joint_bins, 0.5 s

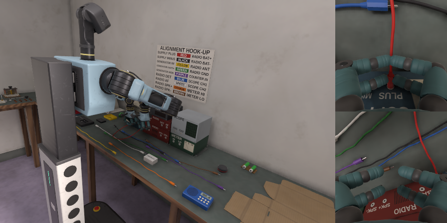R joints 64 25 -90 99 65 -83 11, 405 -40 864, 0 0 -100, 42 91 0, 19, tips 19 -18 109, 19 18 109, -19 17 109, -19 -18 109. L joints 57 39 -85 88 61 -72 -37, 475 172 804, 5 0 -100, 1 100 0, 0, tips 19 4 107, 19 -6 108, -19 -11 108, -19 10 107. Torso joints 760. Base. Camera -397 -838 1403, 75 57 -32, 63 -77 10

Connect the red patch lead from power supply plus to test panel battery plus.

128 128 128 128 128 128 128 45 128 128 128 128 128 128 128 128 128 128 128 128 128 128 128 128 128 128 128 44 128 147 136 128 106 139 128 110 140 128 146 139 128 128 128 128
